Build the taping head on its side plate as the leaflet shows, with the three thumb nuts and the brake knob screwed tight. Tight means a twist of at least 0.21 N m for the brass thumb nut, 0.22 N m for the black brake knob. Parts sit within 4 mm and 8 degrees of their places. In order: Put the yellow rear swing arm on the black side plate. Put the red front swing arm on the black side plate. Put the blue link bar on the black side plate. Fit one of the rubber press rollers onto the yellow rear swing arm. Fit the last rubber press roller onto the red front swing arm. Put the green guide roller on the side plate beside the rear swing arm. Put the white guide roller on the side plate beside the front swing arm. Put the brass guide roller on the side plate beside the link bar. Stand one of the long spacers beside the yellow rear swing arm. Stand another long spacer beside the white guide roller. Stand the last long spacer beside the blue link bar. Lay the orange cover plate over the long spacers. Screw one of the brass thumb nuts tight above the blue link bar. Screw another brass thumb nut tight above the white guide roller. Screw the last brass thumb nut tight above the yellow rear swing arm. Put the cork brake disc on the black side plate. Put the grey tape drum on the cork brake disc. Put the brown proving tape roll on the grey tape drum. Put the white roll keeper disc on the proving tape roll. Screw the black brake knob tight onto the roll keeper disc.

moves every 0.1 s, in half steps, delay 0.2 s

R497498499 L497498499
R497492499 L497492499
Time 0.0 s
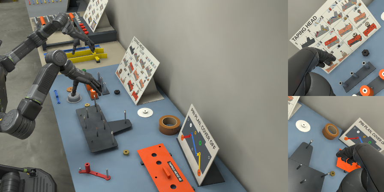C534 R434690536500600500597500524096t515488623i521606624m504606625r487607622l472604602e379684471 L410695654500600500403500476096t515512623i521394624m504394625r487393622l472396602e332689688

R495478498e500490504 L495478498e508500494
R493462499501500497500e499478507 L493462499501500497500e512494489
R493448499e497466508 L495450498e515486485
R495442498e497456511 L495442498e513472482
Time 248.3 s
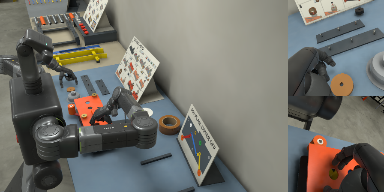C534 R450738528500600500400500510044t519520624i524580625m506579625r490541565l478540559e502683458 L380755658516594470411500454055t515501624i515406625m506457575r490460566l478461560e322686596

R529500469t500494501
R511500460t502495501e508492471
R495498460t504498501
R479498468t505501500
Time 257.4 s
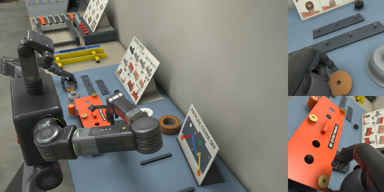C534 R462726524500600500474500597044t515517624i524576625m506576625r490540566l478539559e504663432 L381762658516594470411500454033t516488624i515423625m506457573r490460565l479461559e324689598

Li500506500m500500497r500500497
hold
Lt500494500m500500497r500499498l500499498
R509498486500496500500 L501490497
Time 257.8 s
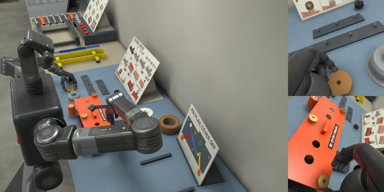C534 R462726524500600500474500597044t515517624i524576625m506576625r490540566l478539559e504663432 L381763658516594470411500454032t516487624i516423625m506457570r490460562l479461556e324689598

R517494464500490500500 L501474497
R528488438501482502500 L504448498t500493500m500499499r500499499
R535484416501478502500 L503426496
R540482407500474500500e477510399 L503406496500504500500e491484496
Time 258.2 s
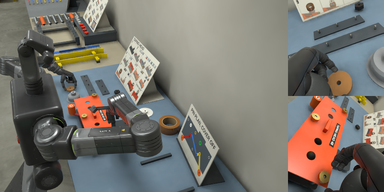C534 R464726520501600500470500595044t515517624i524576625m506576625r490540566l478539559e504663429 L381760658516594470411500454032t516487624i515423626m506457567r490459560l479460554e323689597

R540484407500474500500e473512406 L504388495500512500500e493474499
R536486418498476501500e472514420 L521386484500522500500e499478503
R531488430498478501500e472516433 L547394460498530501500e505472509
R528490445498484501500e478512453 L574420434498538501500
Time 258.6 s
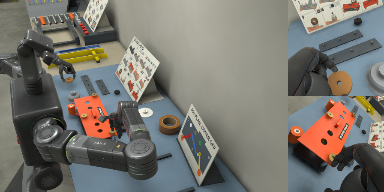C534 R471722503501600501454499589044t515517624i524576625m506576625r490540566l478539559e500666409 L381741657514594470409501458032t515487624i515423626m506456566r490459559l479460554e320684595

R523492457e481506463 L595454414498540501500
R515496472 L605484403500540500500
R507498487 L607496402499538498500
R503498496 L607498402497538499500
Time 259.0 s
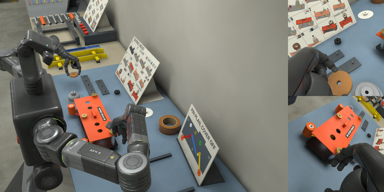C534 R476720492500600501446500584044t515517624i524576625m506576625r490540566l478539559e495668397 L396727643506594467402500483032t515487624i515423626m506456566r490459559l479460554e322680597

L607500402498540501500
L608500396500540500500
L608498396499540498500
L606496400499538498500
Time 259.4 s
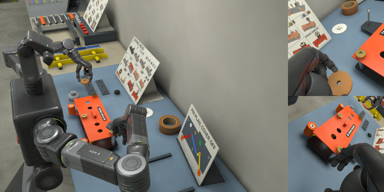C534 R476720492500600500446500584044t515517624i524576625m506576625r490540566l478539559e494668396 L414727626497594466400500506032t515487624i515423626m506456566r490459559l479460554e328679603

L607498399500538500500
L606498400500538500500
L605498398499538498500
L603498399499538498500e626490538
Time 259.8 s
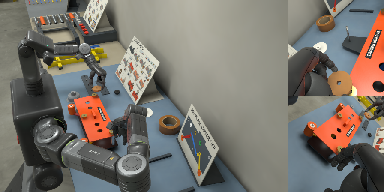C534 R476720492500600500446500584044t515517624i524576625m506576625r490540566l478539559e494668396 L437727604487594468407499536032t515487624i515423626m506456566r490459559l479460554e344677613

L600498403500538500500
L595496410500534500500
L584500418500530500500t501494500i500506499
L572498426499526498500e608494496
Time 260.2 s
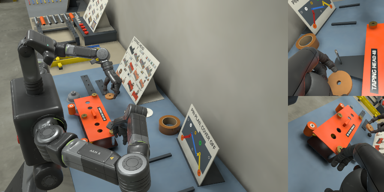C534 R476720492500600500447500584044t515517624i524576625m506576625r490540566l478539559e494668396 L457727585479594473420499560032t515487624i515423626m506456566r490459559l479460554e370675621

L562498436499522498500
L552500448501516497500
L540506459
L525508471
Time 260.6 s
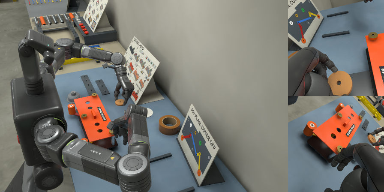C534 R477720492500600500447500584044t515517624i524576625m506576625r490540566l478539559e494668396 L471727571475594476431500573032t516487625i515423625m506456566r490459559l479460554e393675620

L514512484
L503512494
hold
L497500499
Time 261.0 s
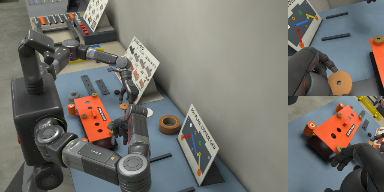C534 R477720492500600500446500584044t515517624i524576625m506576625r490540566l478539559e494668396 L477730566475594477433500574032t516487625i515423625m506456566r490459559l479460554e401675619

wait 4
R496498500 L496498500
hold
hold
hold
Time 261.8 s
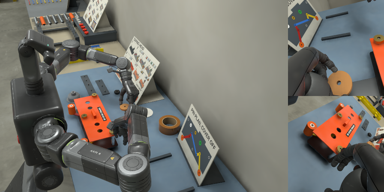C534 R476720492500600500447500585044t515517624i524576625m506576625r490540566l478539559e494668396 L476730566475594477433500574032t516487625i515423625m506456566r490459559l479460554e401676619

hold
L498502496
L500506496501500502500
L502510495
L501510497
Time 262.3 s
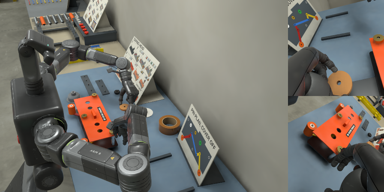C534 R476720492500600500447500584044t515517624i524576625m506576625r490540566l478539559e494668396 L476731566475594477433500574032t516487625i515423625m506456566r490459559l479460554e401676619

L499510498
L499510498
L499508498
L497506499
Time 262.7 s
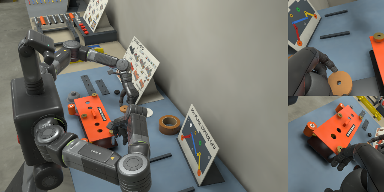C534 R476720492500600500447500584044t515517624i524576625m506576625r490540566l478539559e494668396 L476733565474594477433499574032t516487625i515423625m506456566r490459559l479460554e402677618

L497506499
L497506499
L499508498
L499510498
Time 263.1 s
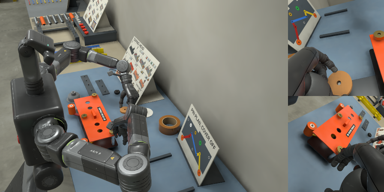C534 R476720492500600500447500584044t515517624i524576625m506576625r490540566l478539559e494668396 L476735565474594477433499574032t516487625i515423625m506456566r490459559l479460554e402678618

L499510498
L497510499e506498499
L497510499
L497510499t499493499
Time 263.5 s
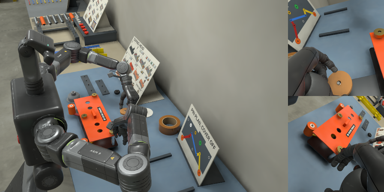C534 R476720492500600500447500584044t515517624i524576625m506576625r490540566l478539559e494668396 L476737565474594477433499574032t516487625i515423625m506456566r490459559l479460554e402679618

L499510498
L499512498
L499510498
L498510501
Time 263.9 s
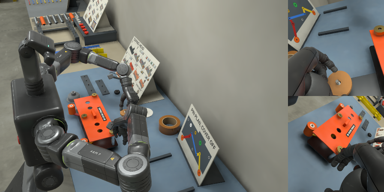C534 R476720492500600500447500584044t515517624i524576625m506576625r490540566l478539559e494669396 L476739565474594477433499574032t515487624i515423625m506456566r490459559l479460554e402679618

L497510499
L499512498
L499510498
L500510500t501494499
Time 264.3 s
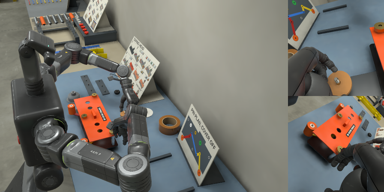C534 R476720492500600500447500584044t515517624i524576625m506576625r490540566l478539559e494669396 L476742565474594477433499574032t515487624i515423625m506456566r490459559l479460554e403680618

L499510498
L499510498
L497510499
L497512499
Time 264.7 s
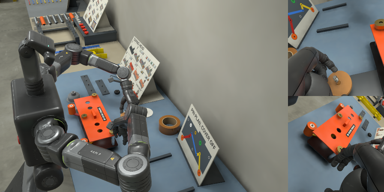C534 R476720492500600500447500584044t515517624i524576625m506576625r490540566l478539559e494669396 L477744565474594477433499574032t515487624i515423625m506456566r490459559l479460554e403681618

L497512499
L499510498
L499510498
L499510498
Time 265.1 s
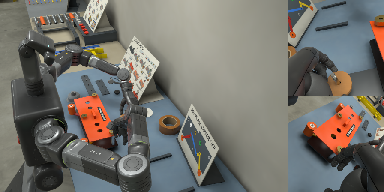C534 R476720492500600500447500584044t515517624i524576625m506576625r490540566l478539559e494669396 L476747565474594477433499574032t515487624i515423625m506456566r490459559l479460554e403682618

L497510499
L498510501
L498510501
L499510498
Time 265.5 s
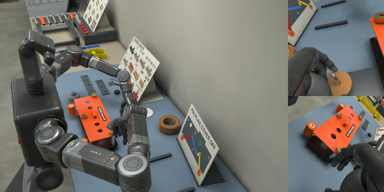C534 R476720492500600500447500584044t515517624i524576625m506576625r490540566l478539559e494669396 L476750565474594477433499574032t515487624i515423625m506456566r490459559l479460554e404684618

L499510498
L499510498
L497510499
L497510499
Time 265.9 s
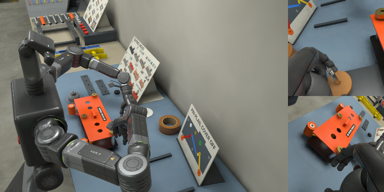C534 R476720492500600500447500584044t515517624i524576625m506576625r490540566l478539559e494669396 L476752565474594477433499574032t515487624i515423625m506456566r490459559l479460554e404685617

L497510499
L499510498
L499510498e504500498
L499510498e504500498
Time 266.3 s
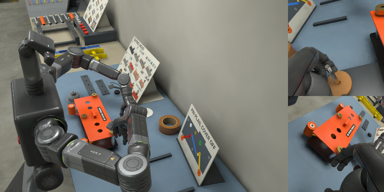C534 R476720492500600500447500584044t515517624i524576625m506576625r490540566l478539559e494669396 L476755565474594477433499574032t515487624i515423625m506456566r490459559l479460554e404686617

L500508500e504500498
hold
L497498499
hold
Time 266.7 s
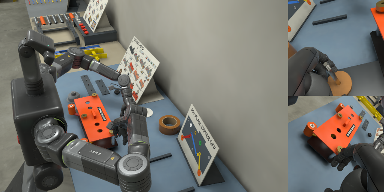C534 R476720492500600500447500584044t515517624i524576625m506576625r490540566l478539559e494668396 L477756565474594477433499574032t515487624i515424625m506456566r490459559l479460554e405686617

hold
hold
Lt502493500
hold
Lt501495500i501504500
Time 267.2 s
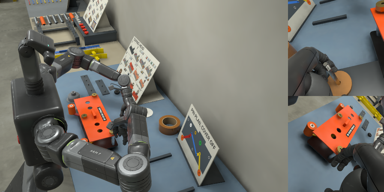C534 R476720492500600500447500584044t515517624i524576625m506576625r490540566l478539559e494668396 L476756565474594477433499574032t515487624i515423625m506456566r490459559l479460554e405686617

Lt499499500i500501500
L499496498t499501500i500499500
L499494498t499502500i500499500
L499490498t500502500i500498500
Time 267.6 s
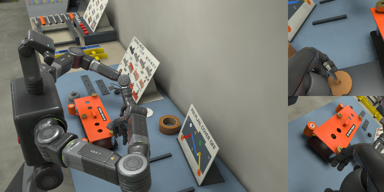C534 R476720492500600500447500584044t515517624i524576625m506576625r490540566l478539559e494668396 L476756565474594477433499574033t516487624i515423626m506456566r490459559l479460554e405686617

L497472499t500503500i500497500
L498452501t500506500i500492500m500500502r500500502l500500501
L500430500t500506500i500491500m500501505l500501503
L499420498t500503500m500500505l500501504
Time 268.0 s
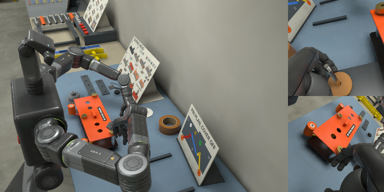C534 R476720492500600500447500584044t515517624i524576625m506576625r490540566l478539559e494668396 L476755565474594477433499574036t515489624i515421626m506456566r490459559l479460554e404685617

L499414498m500500505r500500502l500501504
L497418499l500500502e495464503
L497428499m500500502r499500502l500500501
L497440499r499500502
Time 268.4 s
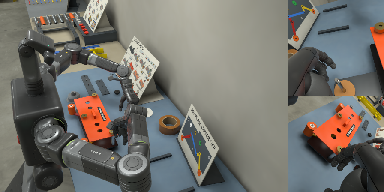C534 R476720492500600500447500584044t515517624i524576625m506576625r490540566l478539559e494668396 L477740565474594478433499574046t515495624i515412626m506456572r490459562l479461558e402680618

L499466498l501500501
L499486498r500500502
Lr500501501
hold
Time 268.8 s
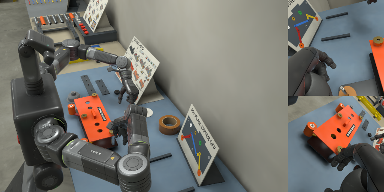C534 R476720492500600500447500584044t515517624i524576625m506576625r490540566l478539559e494668396 L476729565474594478433499574046t515495624i515412626m506456574r490459564l478461559e401675619

Lr500501501
Lt500501500i501499500m500500502
Lt500505501i503494501m499499514
Lt500511500i506488500m499488534
Lt500514499i506487499m500457546
Lt500512498i506491499m501447534
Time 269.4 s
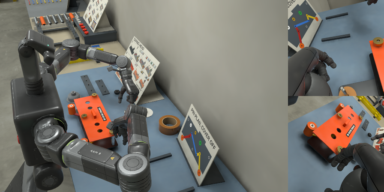C534 R476720492500600500447500584044t515517624i524576625m506576625r490540566l478539559e494668396 L476728565474594477433499574048t515496625i516410626m506457578r490460566l479461560e401675619

Li503494499m501453515
Lm501475501
Lm500489500
hold
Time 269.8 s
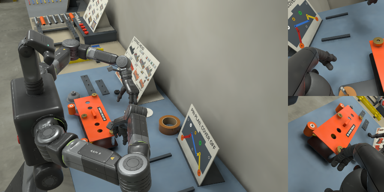C534 R476720492500600500447500584044t515517624i524576625m506576625r490540566l478539559e494668396 L476728565474594477433499574096t515511623i523396625m506405626r490460566l479461560e401675619

hold
hold
L479496516502498499500t500491501i500507501m500505499
L458496531503496496500t500485501i500513501m500510499
L435496548504494495500t500485501i500514501m500512500
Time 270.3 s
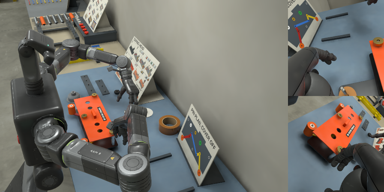C534 R476720492500600500447500584044t515517624i524576625m506576625r490540566l478539559e494668396 L476728565474594477433499574096t515512623i523394624m506393626r490460566l479461560e401675619

L420498558505494493500t500487500i500511500m500513500
L406498571507494492500t500494500i500511500m500513500
L395498580507492492500t500493500i500504500m500511500
L388498583510492493500t500496500i501504500m500505500
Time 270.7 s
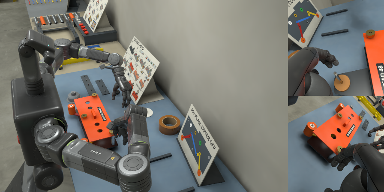C534 R476720492500600500447500584044t515517624i524576625m506576625r490540566l478539559e494668396 L466728574478595479430499571072t515495624i523410626m506407625r490460566l479461560e387675621

L384498585510492493500t500496500i500501500m501500500
L384498585510492493500t500490500i500505500m500503500r500500498l500500498
L385498587510490493500t500499500i500501500m500501500r501500500l500500499e378506456
Re502502499 L385498587510490493500t500502500r500500501l500500501e386514446
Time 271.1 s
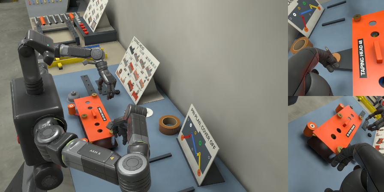C534 R476720492500600500447500585044t515517624i524576625m506576625r490540566l478539559e494668396 L444728591485598484426500567057t515489624i524417626m506416625r490460566l479461560e359676619

L387498586510490493500r500500501l500500501e399514444
L387498586510492493500e415512445
L389498585511492494500e430510448
L398504580509492495500e444512453
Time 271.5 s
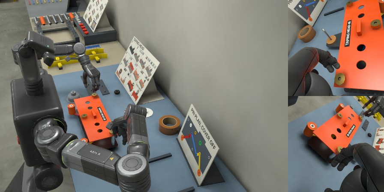C534 R476720492500600500447500585044t515517624i524576625m506576625r490540566l478539559e494668396 L421728608492599489421500562055t515488624i524418626m506417625r490460566l479461560e335678608

L407510573509492495500e456510462
L427528558507494496500e469506471
L444546545508494498500e478506480
L466558526506494499500e486508487
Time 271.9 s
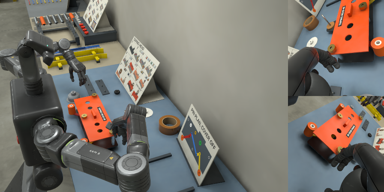C534 R476720492500600500447500584044t515517624i524576625m506576625r490540566l478539559e494668396 L402729623497600494418501558056t515488624i524418626m506417625r490460566l479461560e323681598

L482556514505496497500
L494546505
L499534503
L502518499
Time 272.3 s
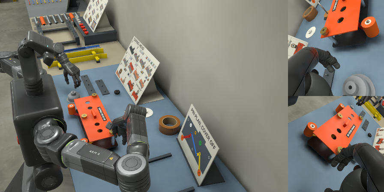C534 R476720492500600500447500584044t515517624i524576625m506576625r490540566l478539559e494669396 L392739631500600499416500554056t515488624i524418626m506417625r490460566l479461560e320682595

L504506498
hold
hold
hold
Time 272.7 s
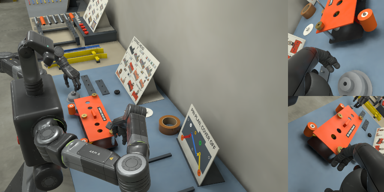C534 R476720492500600500447500584044t515517624i524576625m506576625r490540566l478539559e494668396 L391744632500600500416501554056t515488624i524418626m506417625r490460566l479461560e320682595

hold
hold
L506498499
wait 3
Re500492500 L502516499t500497500i500502500m500502500e505490504
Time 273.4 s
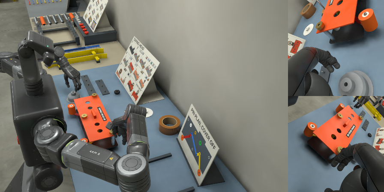C534 R476720492500600500447500584044t515517624i524576625m506576625r490540566l478539559e494668396 L392744632500600500416500554056t515488624i524418626m506417625r490460566l479461560e320682595

L499534498t500495500i500505500m500505500
L499540498t500495500
L502536499t500496500i500505500m500505500
L504524498t500496500i500505500m500505500
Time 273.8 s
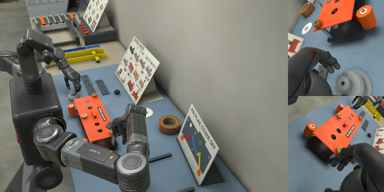C534 R476720492500600500447500584044t515517624i524576625m506576625r490540566l478539559e494667396 L392749632500600499416500554049t515485624i524421626m506421625r490460566l479461560e321681596

L502516499t500496500i500505500m500505500
L502508499t500496500i500506500m500505500
Lt500496500i500506500m500505500
Lt500496500i500506500m500505500
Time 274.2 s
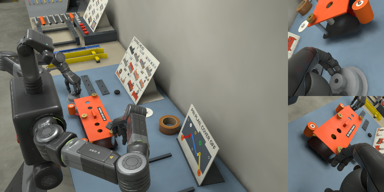C534 R476720492500600500447500584044t515517624i524576625m506576625r490540566l478539559e494668396 L392754632500600500416500554038t515480624i524427626m506427625r490460566l479461560e322682597

Lt500496500i500506500m500505500
Lt500496500i500506500m500505500
Lt500495500i500506500m500505500
Lt500495500i500500499m500505500
